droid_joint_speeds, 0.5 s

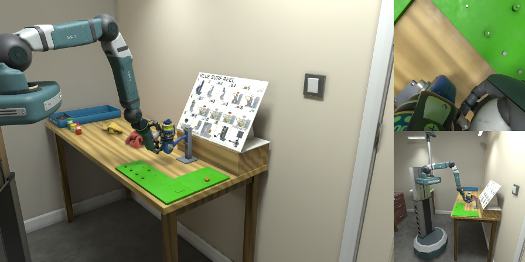R joints -42 71 98 -25 -169, 519 384 894, 78 55 -30, -31 -8 -95, 5, tips 17 32 106, 18 61 108, 6 45 63. Torso joints 852. Base. Camera 419 -990 1391, 17 94 -30, 98 -18 0

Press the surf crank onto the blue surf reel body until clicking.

[0.01, -0.01, 0.02, -0.01, -0.01, 0.92, 0.001, -0.002, 0.000, 0.000, 0.003, 0.000, 0.000, 0.000, 0.000, 0.000, 0.000, 0.000, 0.000]
